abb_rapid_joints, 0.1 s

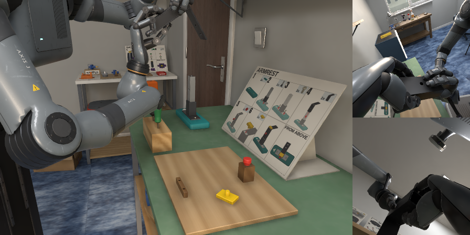R joints 23 18 -59 98 -137 -76 128, 398 90 434, 79 21 57, -55 -15 82, 27, tips 17 24 124, 25 67 125, 6 68 125, -14 43 56. L joints 54 63 -18 119 120 -90 0, 433 104 462, -31 -8 -95, -25 97 0, 41, tips 16 -22 123, 26 -79 125, 6 -79 124, -13 -40 59. Torso joints 769. Camera 405 -678 400, 4 95 -32, 100 -4 -1
T_ROB_R: MoveAbsJ [22.7,18.2,-59.4,97.6,-137.3,-76.5,128.1], vmax, fine, tool0;
T_ROB_R: g_MoveTo 27.0;
T_ROB_R: Set_thumb [17.1,24.0,123.5];
T_ROB_R: Set_index [25.4,67.5,125.0];
T_ROB_R: Set_middle [5.6,67.6,124.9];
T_ROB_R: Set_ring [-13.6,43.1,56.4];
T_ROB_L: MoveAbsJ [53.8,63.4,-17.9,118.7,120.1,-89.7,0.4], vmax, fine, tool0;
T_ROB_L: g_MoveTo 40.6;
T_ROB_L: Set_thumb [16.4,-22.2,123.3];
T_ROB_L: Set_index [26.5,-79.2,124.7];
T_ROB_L: Set_middle [5.6,-79.4,124.3];
T_ROB_L: Set_ring [-13.3,-40.3,58.5];
Set_torso [769.3];

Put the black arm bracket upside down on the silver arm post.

T_ROB_R: MoveAbsJ [22.8,18.2,-59.4,97.5,-137.4,-76.6,128.1], vmax, fine, tool0;
T_ROB_R: g_MoveTo 30.0;
T_ROB_R: Set_thumb [17.1,22.5,123.5];
T_ROB_R: Set_index [25.4,69.8,125.0];
T_ROB_R: Set_middle [5.6,70.0,124.8];
T_ROB_R: Set_ring [-13.5,43.2,56.4];
T_ROB_L: MoveAbsJ [53.9,63.4,-17.8,118.7,120.3,-89.7,0.4], vmax, fine, tool0;
T_ROB_L: g_MoveTo 26.0;
T_ROB_L: Set_thumb [21.4,-59.9,109.1];
T_ROB_L: Set_index [24.5,-58.3,120.7];
T_ROB_L: Set_middle [5.6,-59.5,118.2];
T_ROB_L: Set_ring [-13.3,-41.3,57.5];
